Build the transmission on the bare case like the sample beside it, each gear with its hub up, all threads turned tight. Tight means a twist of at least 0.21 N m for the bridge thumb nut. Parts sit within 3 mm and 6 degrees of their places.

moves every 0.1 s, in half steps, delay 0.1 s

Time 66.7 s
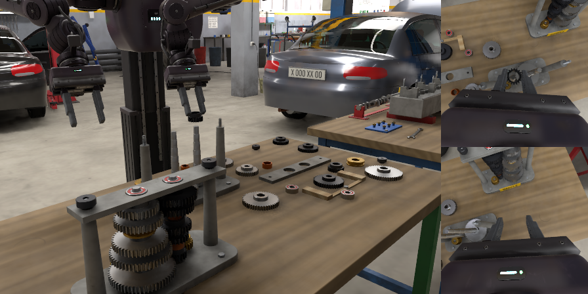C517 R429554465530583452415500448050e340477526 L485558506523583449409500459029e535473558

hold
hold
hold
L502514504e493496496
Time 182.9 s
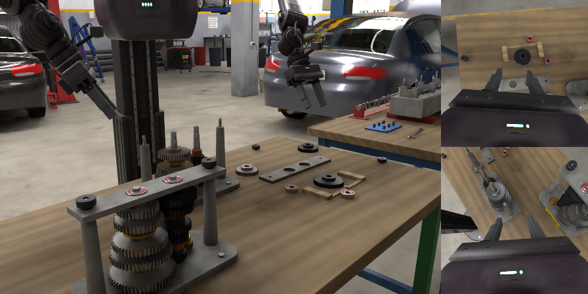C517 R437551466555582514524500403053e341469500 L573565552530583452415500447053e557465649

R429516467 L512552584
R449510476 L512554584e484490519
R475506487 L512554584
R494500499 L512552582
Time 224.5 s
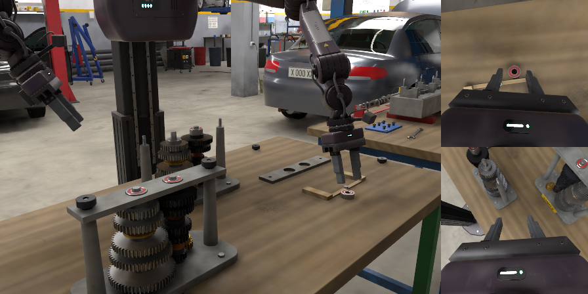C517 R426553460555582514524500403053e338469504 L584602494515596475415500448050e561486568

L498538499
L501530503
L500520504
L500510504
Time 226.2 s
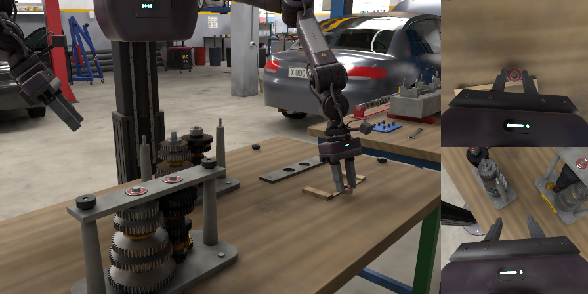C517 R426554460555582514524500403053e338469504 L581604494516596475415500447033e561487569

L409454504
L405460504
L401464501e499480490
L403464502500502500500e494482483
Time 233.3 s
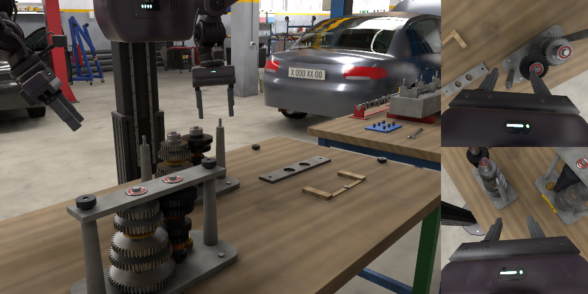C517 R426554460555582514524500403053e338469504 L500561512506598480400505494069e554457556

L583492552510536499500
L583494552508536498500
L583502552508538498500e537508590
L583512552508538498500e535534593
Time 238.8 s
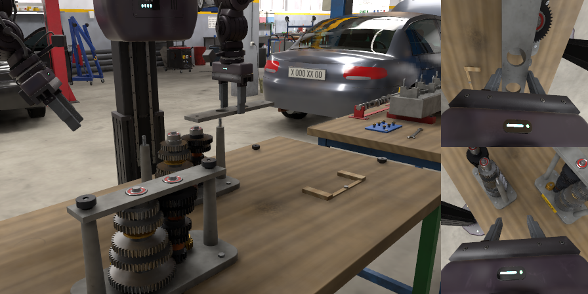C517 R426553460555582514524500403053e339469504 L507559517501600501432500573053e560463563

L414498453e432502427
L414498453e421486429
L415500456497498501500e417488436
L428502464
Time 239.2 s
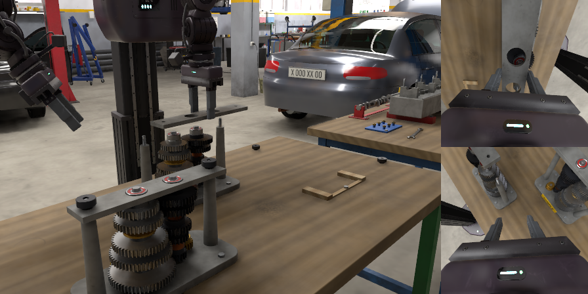C517 R426554460555582514524500403053e338470504 L484560505501600501431500572053e540460543

L455508478
L480510490
hold
hold
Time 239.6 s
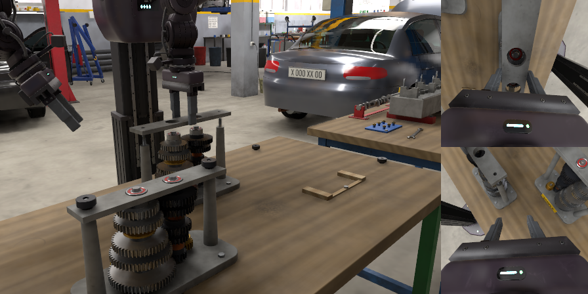C517 R426554460555582514524500403053e338470504 L478562501500600500430500572053e534462539

hold
hold
hold
hold
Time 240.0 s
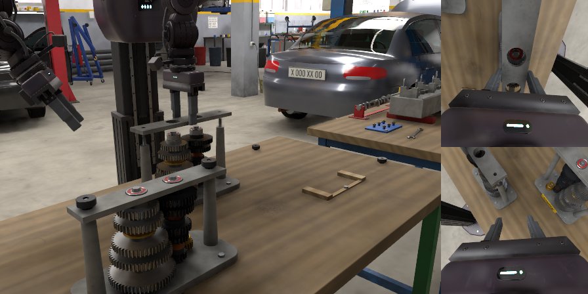C517 R426553460555582514524500403053e338470504 L478562501500600500430500572053e534462539

hold
hold
hold
L501502503
L502506504
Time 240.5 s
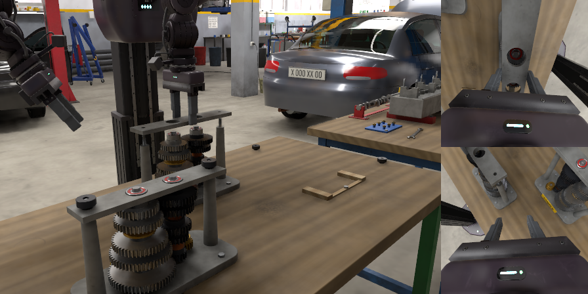C517 R426554460555582514524500403053e338470504 L478562501500600500430500572053e534462539

L502506504
L501506503
L501508503
L500508504
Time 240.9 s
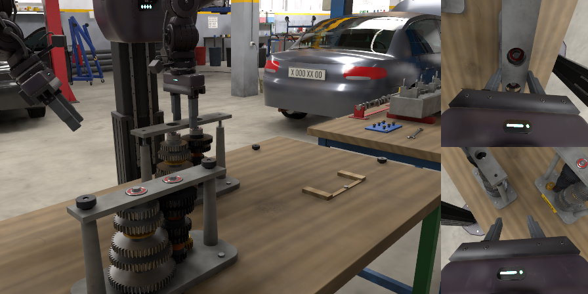C517 R426554460555582514524500403053e338470504 L478564501500600500430500572053e534463539

hold
L501498503
L501496503500500500500
hold
L501496503
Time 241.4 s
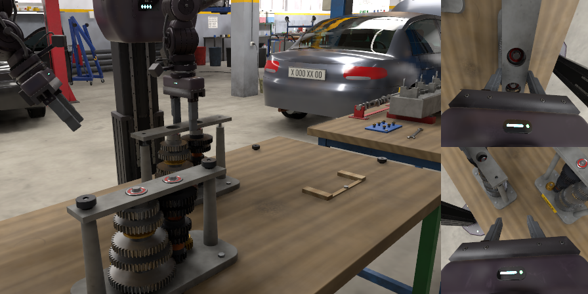C517 R426554460555582514524500403053e338470504 L478566501500600500431500572053e533464538

hold
hold
L502496504
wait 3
L501502503
L499508502
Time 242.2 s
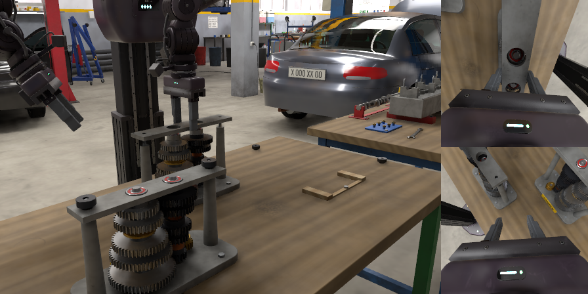C517 R426554460555582514524500403053e338470504 L478566501500600500431500572053e534464538

hold
L501500503
L501500503
L502500504
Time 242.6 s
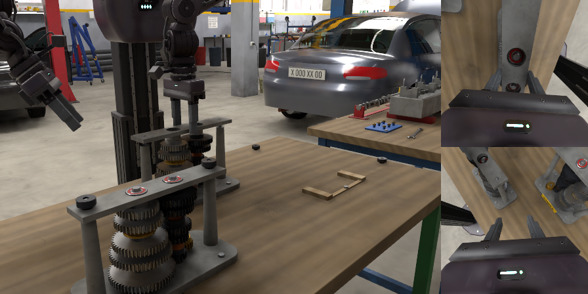C517 R426554460555582514524500403053e338470504 L478567501500600500431500572053e533465538

L502504504
L501510503
L501510503
L501506503
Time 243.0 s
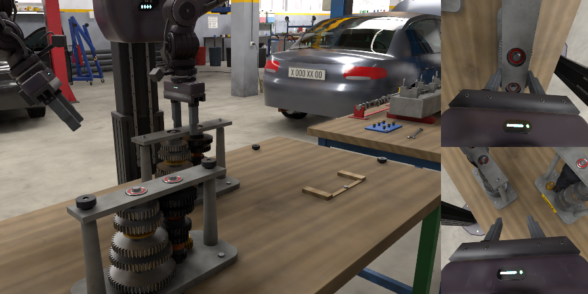C517 R426553460555582514524500403053e338470504 L478569501500600500431500572053e533466538

hold
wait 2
L501498503500500500513
hold
hold
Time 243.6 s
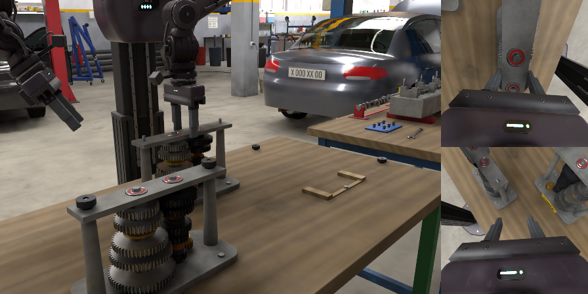C517 R426553460555582514524500403053e338470504 L478570501500600501431500572053e533467538

hold
hold
hold
L506486506
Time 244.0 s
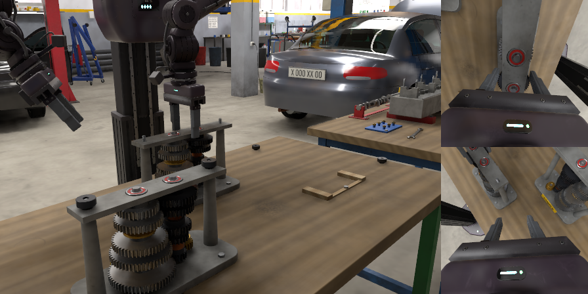C517 R426554460555582514524500403053e338470504 L478570501500600501431500572066e533467538

L515464509497498501500
L540456519497492501500
L571464533497484501500
L590472540495480501500
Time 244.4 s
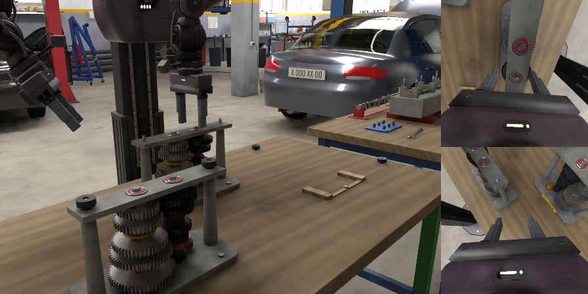C517 R425554460555582514524500403053e338470504 L487563505500600499426501567066e542462544

L597476540495478501500
L596480541495478501500
L596486541495480501500
L595496540495480501500e553494583
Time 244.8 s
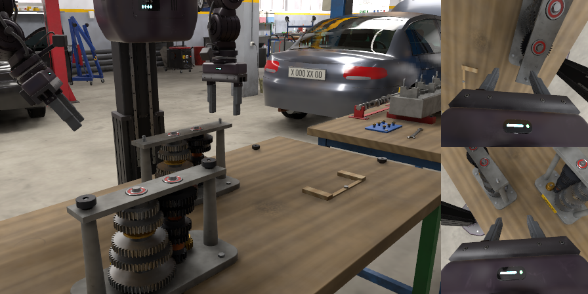C517 R426553460555582514524500403053e338470504 L506558512499600494417503556066e556459558

L596504541496478500500e546494586
L597512540495478501500
L595520540495480501500
L595524540496480500500
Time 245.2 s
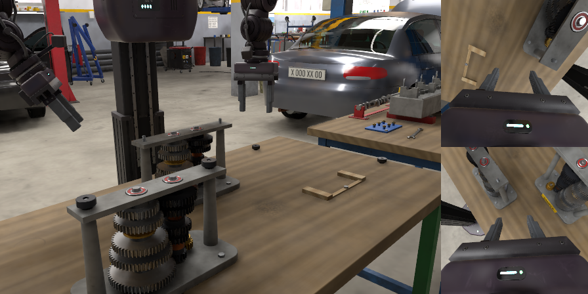C517 R426554460555582514524500403053e338469504 L530561522500599489408504540066e569460584

L593530539495480501500
L593534539495480501500
L593534539495480501500
L591534538493480500500
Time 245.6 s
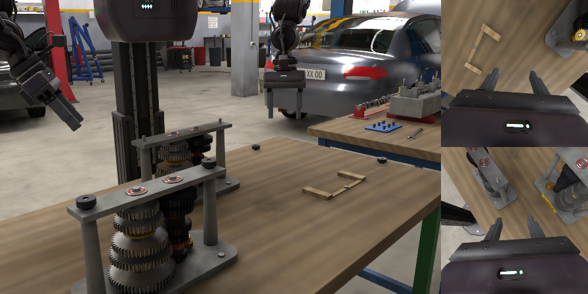C517 R426553460555582514524500403053e338469504 L549567529500599486404504527066e572464598

L591534538494480499500
L591534538496478500500
L591534538495478501500
L591534538495480501500
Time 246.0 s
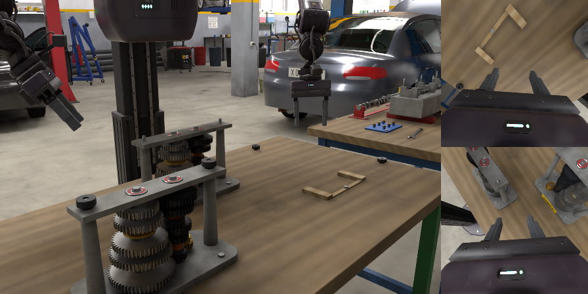C517 R426553461555582514524500403053e338469504 L569575537502598482401504510066e572468612

L591534538495480501500
L592534537493480500500e495520520
L591534538494480499500
L591534538496480500500
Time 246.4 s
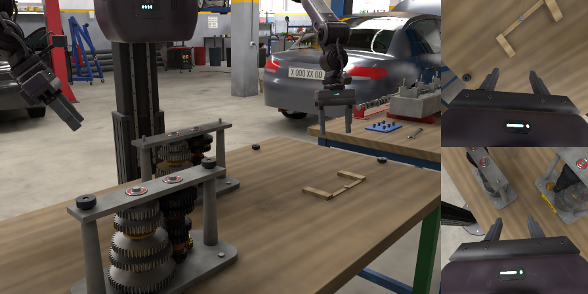C517 R426554461555582514524500403053e338470504 L590584546504598479400503494066e571472619

L592532537495480501500
L591534538495480501500
L591534538494480499500
L590532537494480499500
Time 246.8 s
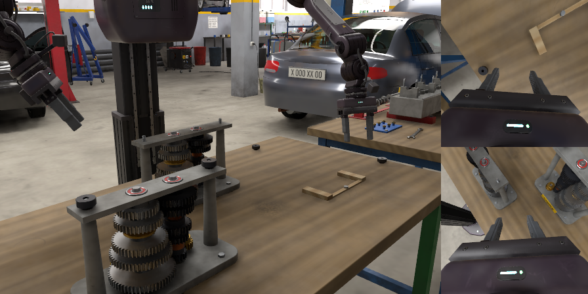C517 R426553461555582514524500403053e338470504 L611592554507597476402502479066e571475618

L590532537495480501500
L577528532496482500500
L557520525497486498500
L535510516498492499500
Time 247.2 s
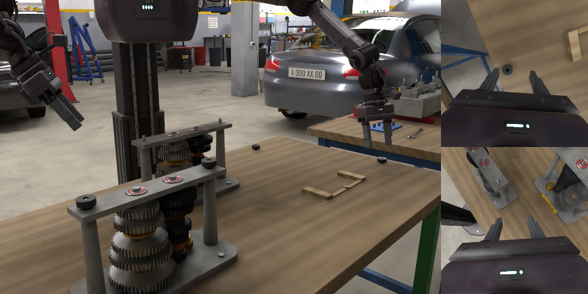C517 R426553461555582514524500403053e338470504 L631599562510596473407500464066e571484609

L514502508
hold
hold
hold
hold
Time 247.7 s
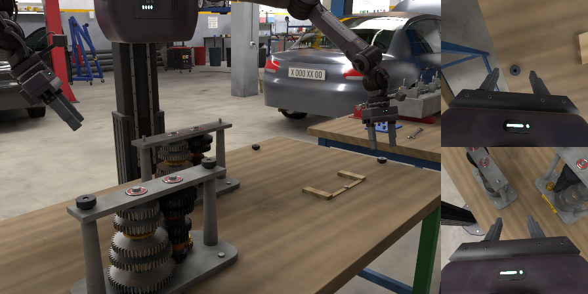C517 R426553461555582514524500403053e338470504 L633600563511596473407500463066e571485608

hold
L497498501
hold
L497498501
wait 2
L497514498500498500478
L496530495
L498538496
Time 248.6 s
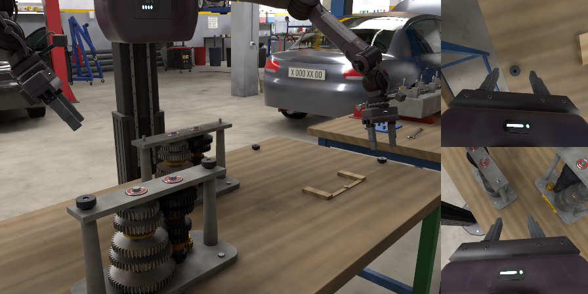C517 R426553461555582514524500403053e338470504 L633601562511596473407500463066e570486607

L498538499
L497530501
L499520502
L499510502
